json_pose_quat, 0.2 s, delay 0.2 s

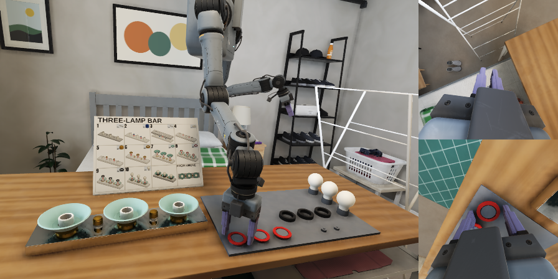R 261 -615 32, 0 0 -100, -97 26 0, 65. L 438 301 271, 48 13 -87, -4 -98 -17, 14. Base. Camera 292 -1194 446, -22 94 -26, 97 24 8
{"right": {"position": [0.261, -0.615, 0.032], "rotation": [0.000, -0.610, 0.793, 0.000], "gripper": 0.065}, "left": {"position": [0.438, 0.301, 0.271], "rotation": [0.077, -0.966, 0.042, -0.243], "gripper": 0.014}, "base": [0.000, 0.000, 0.000]}

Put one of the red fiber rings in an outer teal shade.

{"right": {"position": [0.261, -0.614, 0.029], "gripper": 0.044}}
